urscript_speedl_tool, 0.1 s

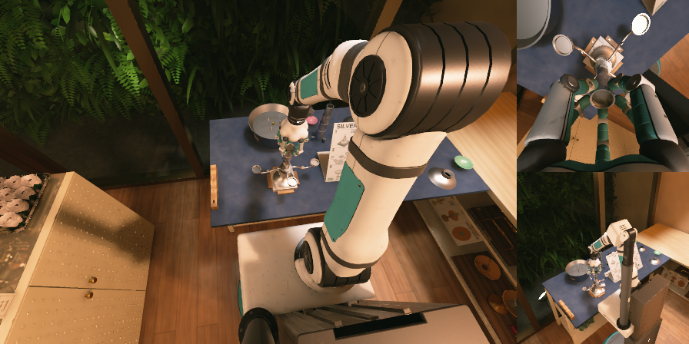R 127 626 502, 0 100 0, -13 0 -99, 37, tips 0 -26 147, 25 -8 147, 16 21 147, -16 22 147, -26 -8 147. Base. Camera 896, 0 85 53, 100 0 0

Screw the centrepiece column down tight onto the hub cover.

speedl(in_tool([0.000, 0.000, 0.000, 0.00, 0.00, 0.00]), a=5)
rq_move(221)
set_thumb([0.000, 0.062, -0.018])
set_index([-0.043, 0.013, -0.029])
set_middle([-0.042, -0.059, -0.036])
set_ring([0.041, -0.065, -0.031])
set_little([0.083, 0.025, -0.032])
set_base([0.000, 0.000, 0.00])
